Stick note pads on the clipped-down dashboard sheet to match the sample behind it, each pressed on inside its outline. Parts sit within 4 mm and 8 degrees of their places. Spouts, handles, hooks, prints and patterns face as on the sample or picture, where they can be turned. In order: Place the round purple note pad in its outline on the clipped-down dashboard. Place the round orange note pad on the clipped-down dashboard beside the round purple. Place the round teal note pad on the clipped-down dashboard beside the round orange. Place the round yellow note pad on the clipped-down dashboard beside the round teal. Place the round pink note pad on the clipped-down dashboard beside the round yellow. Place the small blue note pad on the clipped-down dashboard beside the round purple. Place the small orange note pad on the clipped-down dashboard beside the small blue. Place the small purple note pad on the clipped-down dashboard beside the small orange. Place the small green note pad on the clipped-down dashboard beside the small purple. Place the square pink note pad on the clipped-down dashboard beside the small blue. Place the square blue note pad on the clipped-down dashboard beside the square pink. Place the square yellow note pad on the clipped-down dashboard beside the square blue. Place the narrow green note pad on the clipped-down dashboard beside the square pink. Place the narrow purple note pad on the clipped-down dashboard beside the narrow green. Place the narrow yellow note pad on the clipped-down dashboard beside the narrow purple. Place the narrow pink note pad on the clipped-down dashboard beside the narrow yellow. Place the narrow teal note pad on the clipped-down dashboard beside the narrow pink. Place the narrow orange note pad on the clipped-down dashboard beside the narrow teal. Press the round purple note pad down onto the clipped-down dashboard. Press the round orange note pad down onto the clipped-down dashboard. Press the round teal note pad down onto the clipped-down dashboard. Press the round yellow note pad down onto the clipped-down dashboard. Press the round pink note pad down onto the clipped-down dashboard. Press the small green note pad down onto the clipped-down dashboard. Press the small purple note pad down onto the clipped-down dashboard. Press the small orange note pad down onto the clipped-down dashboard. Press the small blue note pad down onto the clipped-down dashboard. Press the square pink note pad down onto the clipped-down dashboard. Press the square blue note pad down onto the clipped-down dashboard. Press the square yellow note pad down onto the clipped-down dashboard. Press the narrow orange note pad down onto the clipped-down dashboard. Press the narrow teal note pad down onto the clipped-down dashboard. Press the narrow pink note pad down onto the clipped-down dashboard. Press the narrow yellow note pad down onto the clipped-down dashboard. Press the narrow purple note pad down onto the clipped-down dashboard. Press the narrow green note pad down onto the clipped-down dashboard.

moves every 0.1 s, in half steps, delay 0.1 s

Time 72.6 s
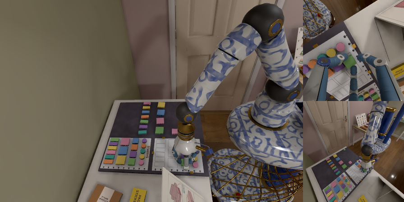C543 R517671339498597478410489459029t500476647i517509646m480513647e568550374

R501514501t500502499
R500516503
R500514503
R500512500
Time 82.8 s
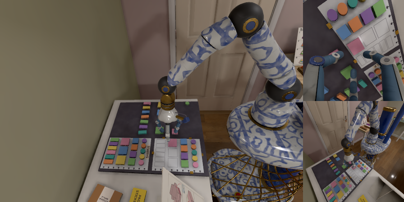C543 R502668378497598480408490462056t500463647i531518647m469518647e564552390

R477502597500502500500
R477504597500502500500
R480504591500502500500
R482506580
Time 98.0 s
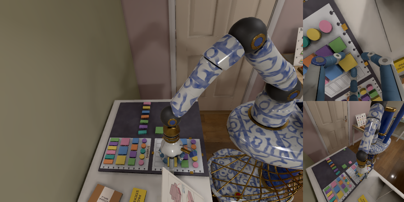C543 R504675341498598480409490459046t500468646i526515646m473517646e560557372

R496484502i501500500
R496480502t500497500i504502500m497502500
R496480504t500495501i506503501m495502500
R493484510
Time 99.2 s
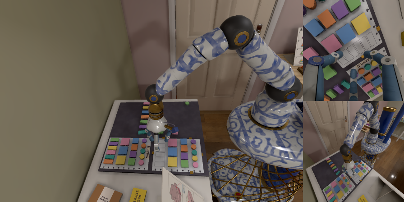C543 R488668366498598480408490463059t500462646i532519647m468519647e556558383

R447502596501504501500
R447504596501504501500
R451504589
R457506580500504500500
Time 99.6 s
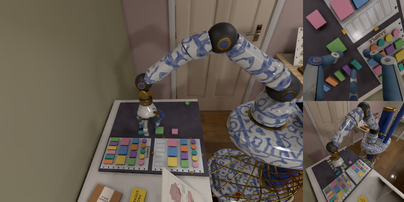C543 R477668387497598480407490465059t500462646i532519647m468519647e550565392

R468506560
R477506542
R487506526501502501500
R492504514
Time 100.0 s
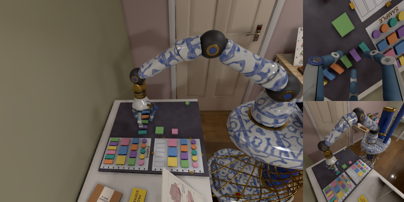C543 R470670399497598480406490466059t500462646i532519647m468519647e545573399

R494502506
hold
hold
hold
R499508501500502500500
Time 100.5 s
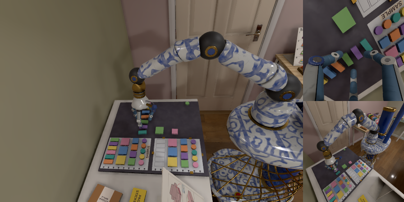C543 R470670400497598481406490467059t500462646i532519647m468519647e544575400

R497516500500504500500
R497518500
R500516500t500502500i497498500m502499500
R500514500t500505500i495497500m504497500
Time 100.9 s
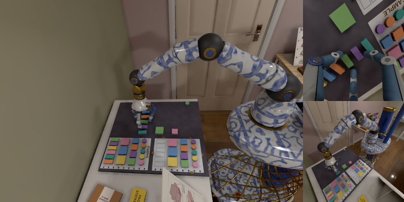C543 R469673400497598481406490468059t500462646i532519647m468519647e543576400

R500510500
Rt500505500i495497500m504498500
Rt500499500m504498500
Rt500501500i499500500m501499500
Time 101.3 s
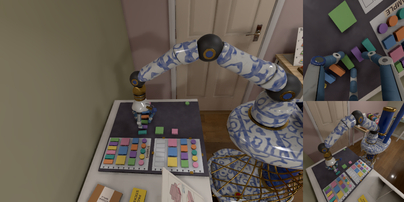C543 R469675400496598481406490468049t500466647i527515647m472517647e543577400

Rt500502499i498499499m501499499
Rt500503500
Rm501499500
R500500500
hold
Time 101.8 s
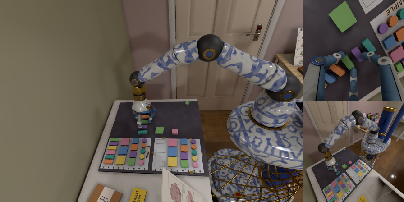C543 R469675400497598481406491468046t500467647i524514646m473516646e543577400

R499500499i499499500m502499500
R499496499
R500492500t500502499i499499500
R501482499t500503499m502498499
R504476496
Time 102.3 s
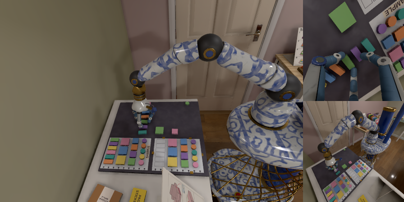C543 R469674400497598481406490468044t500468647i524513646m473516647e543577400

R511476483500496500500t500502500i499500500
R520482470
R534486452500494500500
R544490437500494500500
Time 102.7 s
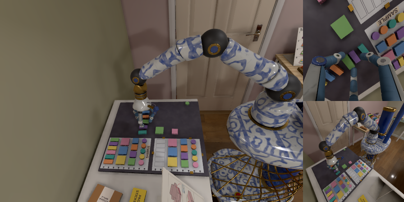C543 R472669395497598481406490466043t500468647i523513646m474516646e546572398

R552494425500494500500
R555498422499494499500e530460460
R552502425499492499500e527468462
R546506434500492500500
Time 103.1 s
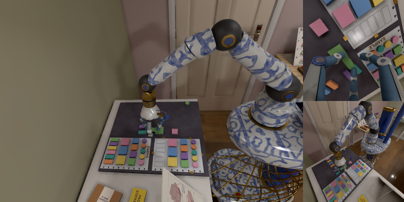C543 R484668380497598480408490462043t500468647i523513646m474516646e552563391

R535506448
R526506464499496499500
R516506477
R507504487
